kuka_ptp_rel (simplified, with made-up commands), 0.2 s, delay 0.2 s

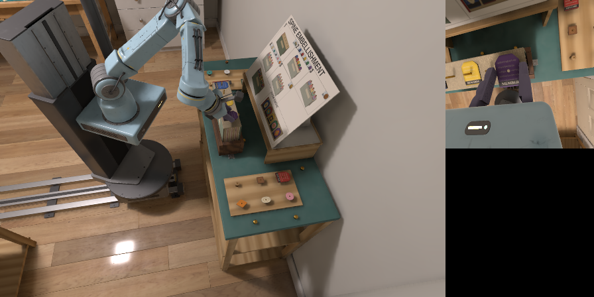R joints -40 53 -89 114 -54 -99 -75, 585 -46 1003, 57 30 -77, 47 -88 0, 41. Torso joints 458. Base. Camera 708 -609 1670, -14 54 -83, 95 30 4

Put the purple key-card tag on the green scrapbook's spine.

PTP_REL {A1 0.25, A2 0.43, A3 0.58, A4 0.44, A5 0.58, A6 0.19, A7 -0.76}
GRIP(34.8)
